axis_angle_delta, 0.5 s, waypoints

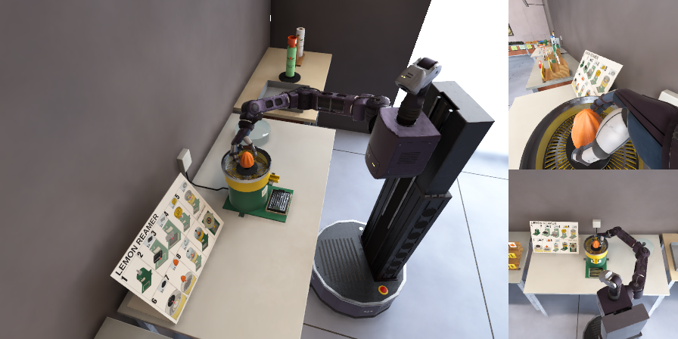R 593 -80 986, -29 61 -74, 90 44 0, 67, tips 13 -1 104, 20 78 106, 5 78 106, -8 34 52, -18 34 47. Base. Camera 600 804 1823, -3 -70 -72, -100 6 -2

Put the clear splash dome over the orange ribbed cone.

position: 0.0 0.1 6.3; rotation: -0.10 -0.99 0.00 0.1; gripper: 6.5; thumb: 0.0 0.0 0.0; index: 0.0 0.0 0.0; middle: 0.0 -0.1 0.0; ring: 0.0 0.0 0.3; little: 0.0 0.0 0.1
